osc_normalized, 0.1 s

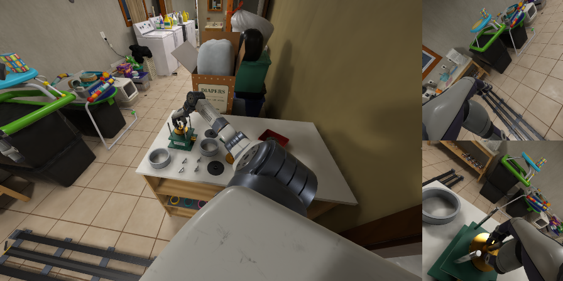R 580 -519 115, 1 0 -100, 95 32 0, 14, tips 15 31 124, 23 62 126, 5 59 125, -10 43 56, -22 42 51. L 625 -5 405, 0 0 -100, -100 0 0, 96, tips 15 12 123, 21 -106 124, 4 -106 125, -13 -107 122, -28 -104 102. Base. Head -58 46. Camera 92 -68 659, 37 -60 -72, -85 -52 0

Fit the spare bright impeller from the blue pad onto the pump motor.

[-0.006, 0.003, -0.031, 0.000, 0.000, 0.000, 1.00, 0.000, 0.000, 0.000, 0.000, 0.000, 0.000, 0.000, 0.000, 0.000, 0.000, 0.000, 0.000, 0.000, 0.000, 0.000, 0.000, 0.000, 0.000, 0.000, 0.000, 0.000, -1.00, 0.000, 0.000, 0.000, 0.000, 0.000, 0.000, 0.000, 0.000, 0.000, 0.000, 0.000, 0.000, 0.000, 0.000, 0.000, 0.000, 0.000, 0.000, 0.000, 0.000]
